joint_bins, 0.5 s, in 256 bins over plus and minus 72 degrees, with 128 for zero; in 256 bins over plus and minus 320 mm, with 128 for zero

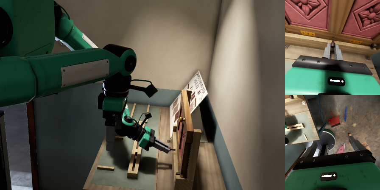R joints 83 64 -86 122 -94 89 -122, 480 -300 1138, 0 0 -100, 0 -100 0, 110. L joints 43 26 -90 88 -25 -63 -78, 647 91 878, 91 -1 -42, -1 -100 1, 15. Torso joints 818. Base. Camera 585 -981 1519, -5 93 -35, 99 8 7

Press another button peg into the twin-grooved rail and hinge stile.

128 128 128 128 128 128 128 255 131 126 127 123 130 130 129 0 128 128 128 128
